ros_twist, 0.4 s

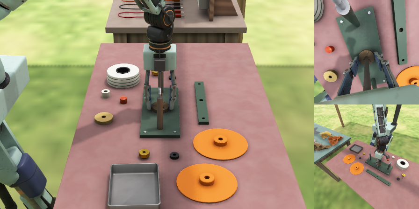R 467 254 38, 0 -1 -100, 100 6 0, 54. Base. Camera 570 -1074 805, -7 86 -50, 100 8 -1

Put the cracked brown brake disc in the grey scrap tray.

twist: {linear: {x: 0.000, y: 0.000, z: 0.040}, angular: {x: 0.00, y: 0.00, z: 0.00}}
gripper: {position: 0.045}
cmd_vel: {linear: {x: 0.000, y: 0.000}, angular: {z: 0.000}}
